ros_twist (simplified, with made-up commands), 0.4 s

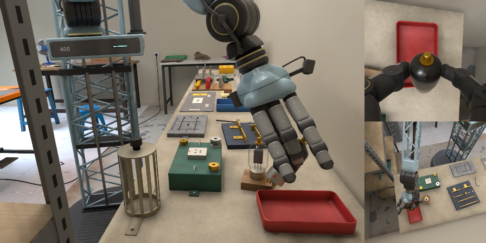R 813 520 148, 27 35 -90, 95 -25 18, 39, tips 0 -32 175, 30 98 176, 0 31 177, -30 103 173. Base. Camera 1281 264 380, -95 9 -31, 11 99 -5

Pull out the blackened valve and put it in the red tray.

twist: {linear: {x: 0.028, y: 0.016, z: -0.077}, angular: {x: 0.05, y: 0.43, z: 0.11}}
gripper: {position: 0.025}
thumb: {thumb_x: 0.000, thumb_y: 0.000, thumb_z: 0.000}
index: {index_x: 0.000, index_y: 0.000, index_z: 0.000}
middle: {middle_x: 0.000, middle_y: 0.000, middle_z: 0.000}
ring: {ring_x: 0.000, ring_y: 0.000, ring_z: 0.000}
cmd_vel: {linear: {x: 0.000, y: 0.000}, angular: {z: 0.000}}
